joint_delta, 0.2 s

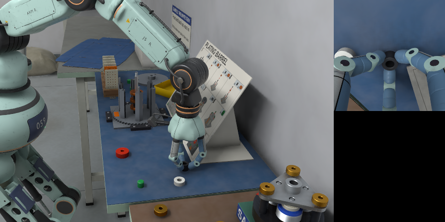R joints 23 51 66 4 54 -78, 567 -246 20, 0 0 -100, 59 81 0, 17, tips 0 -15 146, 15 9 146, -15 9 146. Torso joints 260. Base. Camera 585 -1061 556, -8 90 -43, 99 10 3

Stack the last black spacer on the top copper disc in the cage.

R500493501500506500485t500510495i488493493m513492493 B500500500
